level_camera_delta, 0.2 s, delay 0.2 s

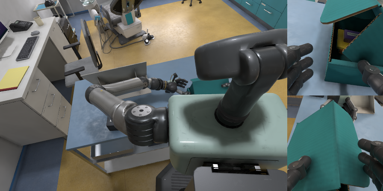R 378 733 657, -88 47 -1, -11 -18 98, 74, tips 0 -47 145, 23 43 147, 0 44 147, -23 53 146. L 178 805 661, 91 42 9, 15 -12 -98, 70, tips 0 45 145, 23 -42 147, 0 -43 147, -23 -43 147. Base. Camera 893, -10 78 61, 99 13 0

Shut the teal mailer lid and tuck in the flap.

R500504496496500500470t500510500i500487500m500482500r500500500 L499516498503499504497t500496500i500500500m500500500r500500500 B500500500
